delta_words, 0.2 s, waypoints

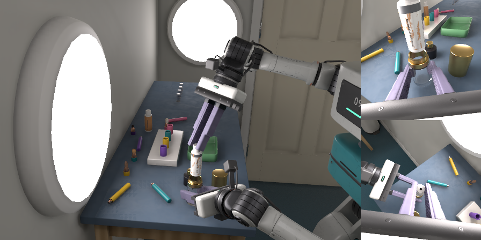R 52 411 792, -39 87 -31, -62 0 78, 19. L 46 564 798, -42 42 80, 89 0 46, 43. Base. Camera 590, 1 40 92, 100 -2 0

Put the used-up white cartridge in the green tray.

R right 18 up 18 away 109 cw 12 close 5 L right 0 ccw 1 close 10 B500500500
